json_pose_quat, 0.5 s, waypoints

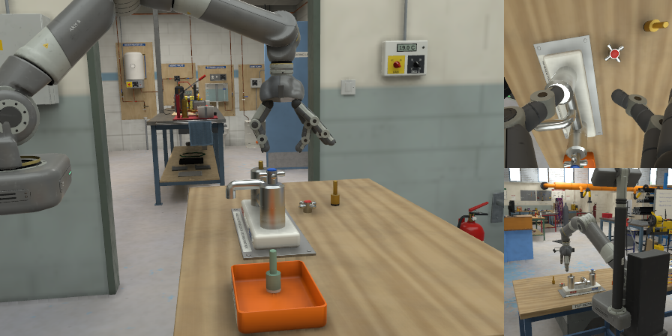R 691 56 193, 0 0 -100, 93 -36 0, 65, tips 0 -45 176, 30 115 165, 0 43 178, -30 122 159. Camera 304 -1018 349, 27 95 -19, 96 -28 -3
{"arm": {"position": [0.691, 0.056, 0.193], "rotation": [0.001, -0.825, -0.565, -0.001], "gripper": 0.065, "thumb": [0.000, -0.045, 0.176], "index": [0.030, 0.115, 0.165], "middle": [0.000, 0.043, 0.178], "ring": [-0.030, 0.122, 0.159]}}

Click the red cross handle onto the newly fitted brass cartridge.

{"arm": {"position": [0.761, 0.062, 0.101], "rotation": [0.002, -0.841, -0.541, -0.003], "gripper": 0.066, "thumb": [0.000, -0.046, 0.176], "index": [0.030, 0.124, 0.157], "ring": [-0.030, 0.124, 0.157]}}
